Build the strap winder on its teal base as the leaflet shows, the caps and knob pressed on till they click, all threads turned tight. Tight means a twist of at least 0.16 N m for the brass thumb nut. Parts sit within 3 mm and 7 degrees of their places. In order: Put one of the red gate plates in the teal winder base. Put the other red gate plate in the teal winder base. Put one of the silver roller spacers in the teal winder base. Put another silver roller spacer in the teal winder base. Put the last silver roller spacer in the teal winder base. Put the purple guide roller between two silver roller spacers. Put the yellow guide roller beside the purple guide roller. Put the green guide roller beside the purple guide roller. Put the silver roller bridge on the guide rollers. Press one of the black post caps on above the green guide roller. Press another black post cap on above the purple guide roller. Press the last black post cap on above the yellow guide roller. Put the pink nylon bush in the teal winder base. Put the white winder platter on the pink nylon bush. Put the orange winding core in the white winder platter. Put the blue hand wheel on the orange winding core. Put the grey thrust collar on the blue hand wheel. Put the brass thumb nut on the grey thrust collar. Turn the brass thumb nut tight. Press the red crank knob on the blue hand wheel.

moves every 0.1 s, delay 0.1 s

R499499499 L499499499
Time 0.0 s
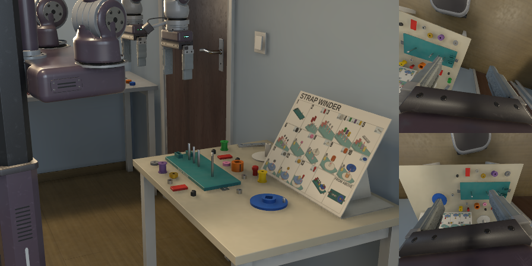C516 R488566635501600501444500583094e463451604 L448568702501600501443500582094e417453678

B503499499
B511495496
B522491492
B532487488
B541483485
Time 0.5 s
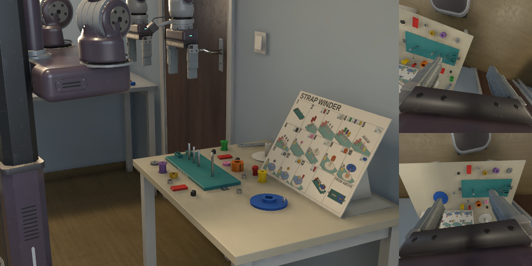C516 R496566634501600501445500584094e472451605 L458567703501600501445500583094e428453679

B549479482
B554477480
B557475478
B559474478
B559475478
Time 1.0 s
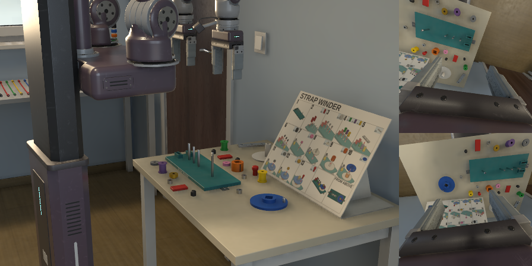C516 R531566633501600500452500588094e504451605 L498568705501600500451500587094e465453683

B556477479
B551478481
B544481483
B536485486
B527489490
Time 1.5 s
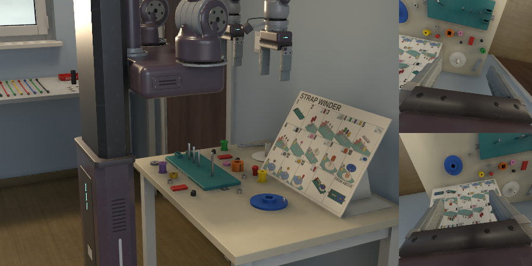C516 R562567629500600500458500591094e531450603 L534568703500600500458500591094e498453684

B517493494
hold
hold
hold
hold
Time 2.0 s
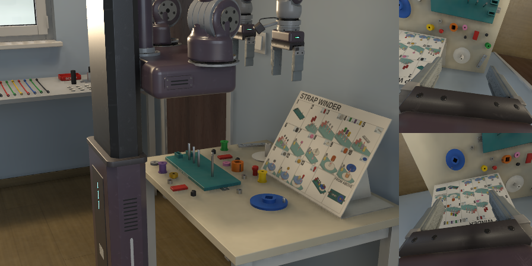C516 R565566628501600500459500591094e536450603 L538568702501600500459500591094e503453683

hold
hold
hold
hold
hold
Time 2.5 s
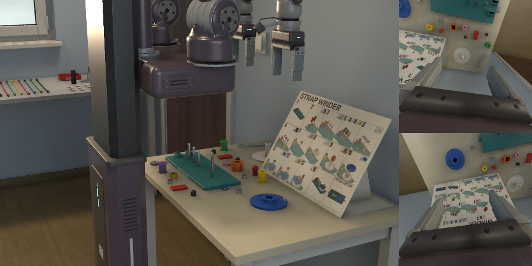C516 R566566629500600500459500591094e536451603 L539568703500600500459500591094e504453684

hold
L499506501500500501460
L498515502500500502460
L496526503499501504477
L495536505499501506500
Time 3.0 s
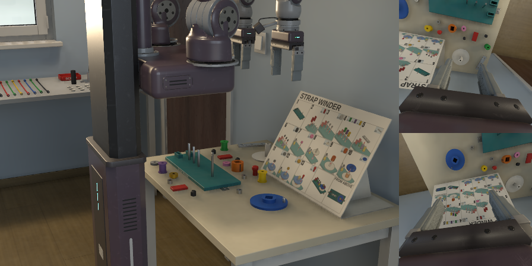C516 R566566628501600500459500591094e536451603 L538573703498600500459499591050e506455685

L493546507498501508500
L491553508497501510500
L491555509497502512500
L491555508496502513500
L490556507495502513500
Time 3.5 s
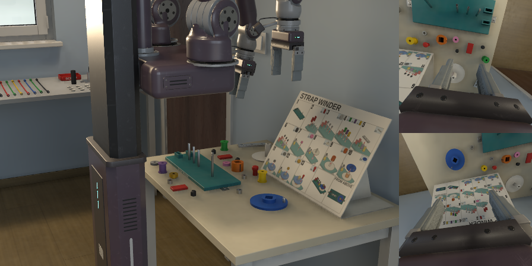C516 R566566629501600500459500591094e536451603 L534600708478597494462497592050e524476697

L490556508495502513500
L491556508495501512500
L492554508495501510500
L493548507496501508500
L494540505497501506500
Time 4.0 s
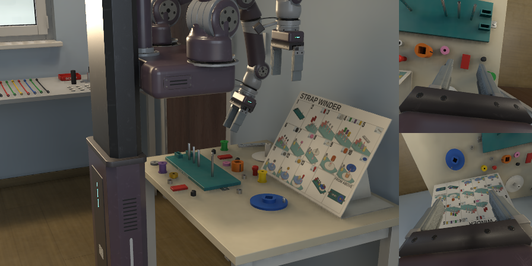C516 R566566629501600500459500591094e536451603 L529633713455588484465499594050e536518709

L496529504498501503500
L498518503499500501500
L499508501
hold
hold
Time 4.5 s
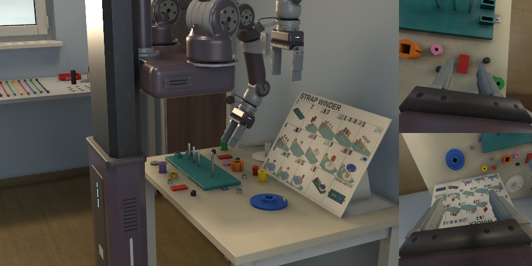C516 R566566629501600500459500591094e536451603 L528643714452586482465500594050e536529710

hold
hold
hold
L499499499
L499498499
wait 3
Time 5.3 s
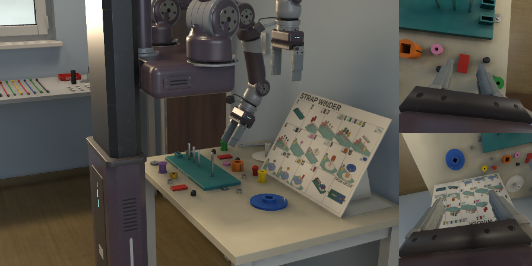C516 R566566629501600500459500591094e536451603 L528642714452586482465500594050e536529710

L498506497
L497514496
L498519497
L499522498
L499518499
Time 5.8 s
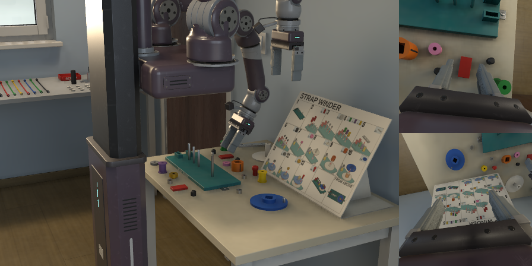C516 R566566628501600500459500591094e536451603 L528649713452586482465500594050e535534709

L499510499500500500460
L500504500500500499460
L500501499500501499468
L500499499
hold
